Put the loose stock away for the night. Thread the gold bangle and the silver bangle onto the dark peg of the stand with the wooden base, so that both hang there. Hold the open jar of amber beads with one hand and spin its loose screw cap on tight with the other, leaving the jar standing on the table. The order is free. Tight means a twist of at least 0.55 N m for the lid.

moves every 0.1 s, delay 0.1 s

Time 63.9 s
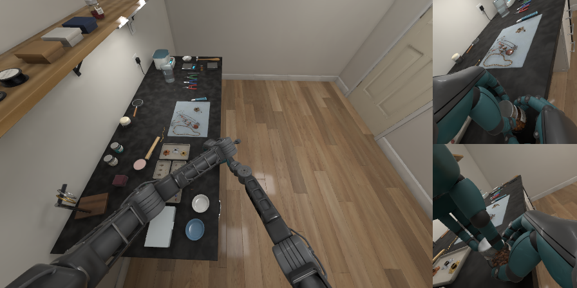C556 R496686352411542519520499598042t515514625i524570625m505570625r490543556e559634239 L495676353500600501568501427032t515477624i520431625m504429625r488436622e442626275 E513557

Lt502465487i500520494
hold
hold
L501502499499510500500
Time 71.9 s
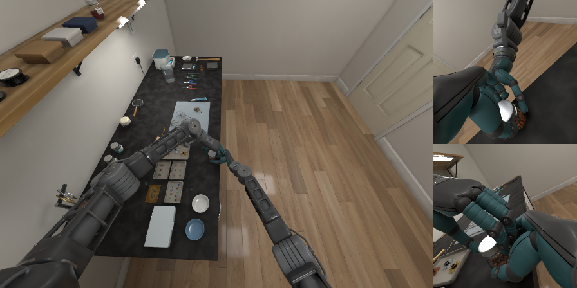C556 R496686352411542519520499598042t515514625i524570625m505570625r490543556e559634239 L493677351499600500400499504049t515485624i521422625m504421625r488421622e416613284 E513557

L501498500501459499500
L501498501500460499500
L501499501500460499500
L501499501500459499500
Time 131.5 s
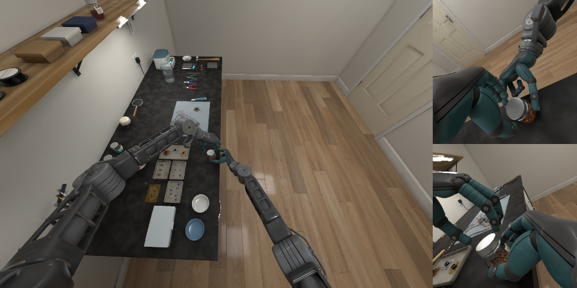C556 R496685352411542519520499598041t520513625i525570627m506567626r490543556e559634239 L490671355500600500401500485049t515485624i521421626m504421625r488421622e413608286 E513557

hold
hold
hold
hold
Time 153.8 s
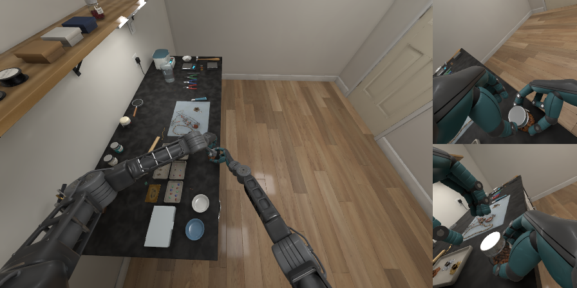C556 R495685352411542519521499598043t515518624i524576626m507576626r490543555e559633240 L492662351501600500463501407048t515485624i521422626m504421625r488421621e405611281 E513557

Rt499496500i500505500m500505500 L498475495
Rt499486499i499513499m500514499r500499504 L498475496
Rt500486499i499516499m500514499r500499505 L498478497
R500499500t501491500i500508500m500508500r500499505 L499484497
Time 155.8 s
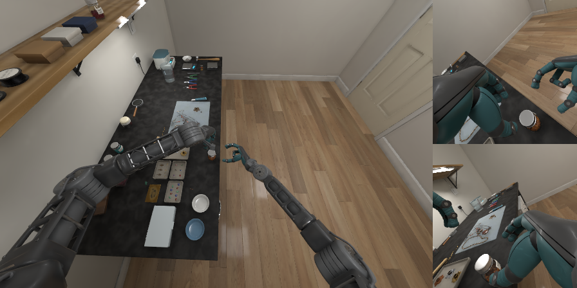C556 R513671348411542519521499598071t515504624i523589625m507590625r490540566e588628235 L491648349501600500463500407048t515485624i521422626m504421625r488421621e403607282 E513557

hold
L501499500
hold
hold
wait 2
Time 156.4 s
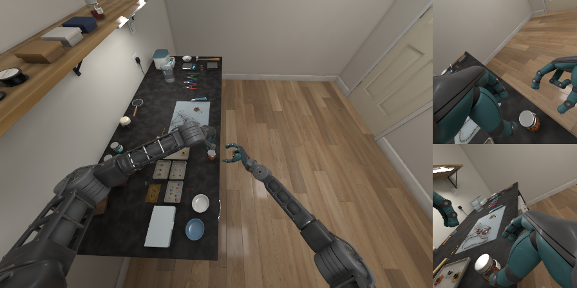C556 R513671348411542519521499598071t515504624i523589625m507590625r490540566e588628235 L491648349501600500463500407048t515485624i521422626m504421625r488421621e403607282 E513557

hold
hold
hold
hold
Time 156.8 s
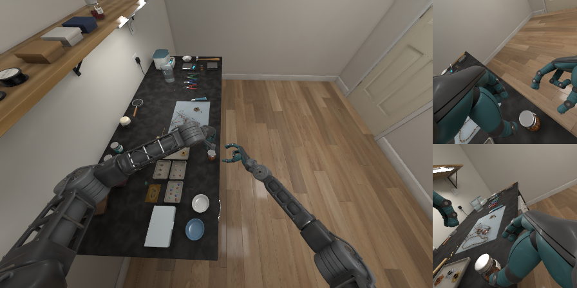C556 R513671348411542519521499598071t515504624i523589625m507590625r490540566e588628235 L491648349501600500463500407048t515485624i521422626m504421625r488421621e403607282 E513557

hold
hold
hold
hold
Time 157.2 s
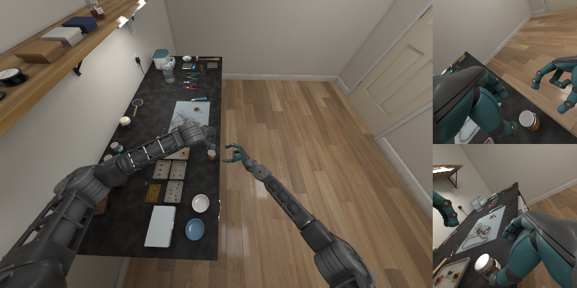C556 R513671348411542519521499598071t515504624i523589625m507590625r490540566e588628235 L491648349501600500463500407048t515485624i521422626m504421625r488421621e403607282 E513557

done
